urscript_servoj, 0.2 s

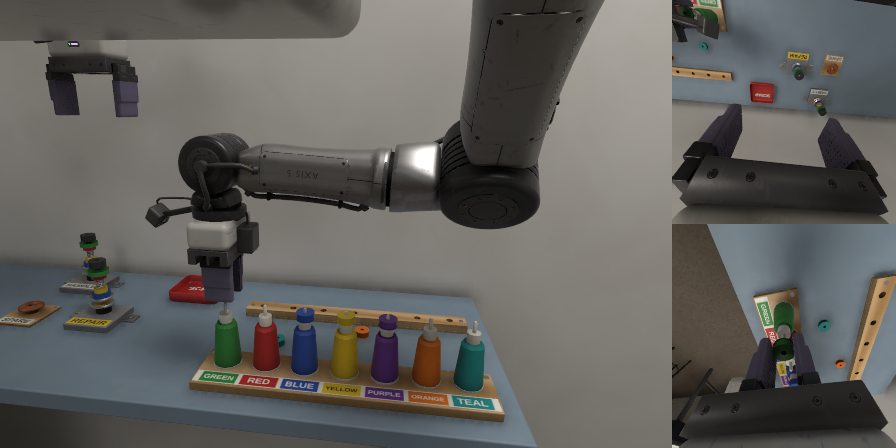R joints 47 9 -89 102 -133 92 -3, 327 67 133, 0 0 -100, 100 9 0, 24. L joints 72 66 -74 127 -96 94 -121, 405 302 368, 0 0 -100, 0 100 0, 94. Torso joints 592. Base. Camera -161 -188 378, 94 19 -27, 20 -98 2
servoj([0.8135, 0.1527, -1.5557, 1.7738, -2.3279, 1.6129, -0.0606]) # right
rq_move(190) # right
servoj([1.2565, 1.1579, -1.2936, 2.2114, -1.6774, 1.6361, -2.1079]) # left
rq_move(0) # left
set_torso([0.592])
set_base([0.000, 0.000, 0.0000])

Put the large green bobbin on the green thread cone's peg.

servoj([0.8076, 0.1540, -1.5623, 1.7589, -2.3354, 1.5971, -0.0680]) # right
rq_move(206) # right
